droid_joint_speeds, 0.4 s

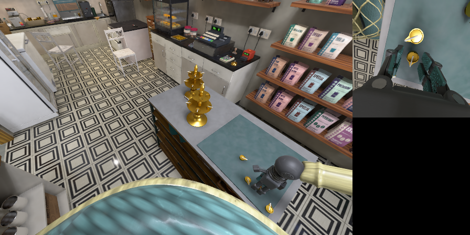R joints 109 62 38 136 70 59 10, 467 -285 916, 0 0 -100, 91 -42 0, 47. Torso joints 796. Base. Camera 123 30 1643, 62 26 -74, 39 -92 0

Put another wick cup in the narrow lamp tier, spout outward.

[-0.06, -0.03, -0.02, -0.05, -0.05, -0.06, -0.01, 0.58, 0.000, 0.000, 0.000, 0.000]
